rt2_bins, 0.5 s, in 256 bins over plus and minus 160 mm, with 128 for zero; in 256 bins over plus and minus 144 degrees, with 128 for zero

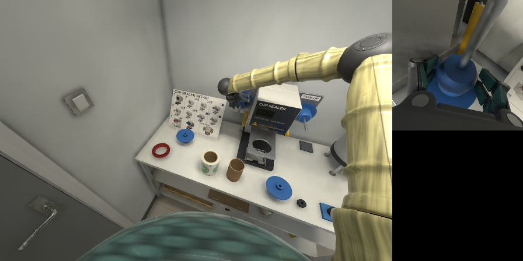R 924 -225 302, 43 -55 -71, 24 83 -50, 88. Base. Camera 131 5 843, 70 5 -72, 7 -100 0

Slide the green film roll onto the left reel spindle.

0 121 137 139 128 128 128 54 128 128 128
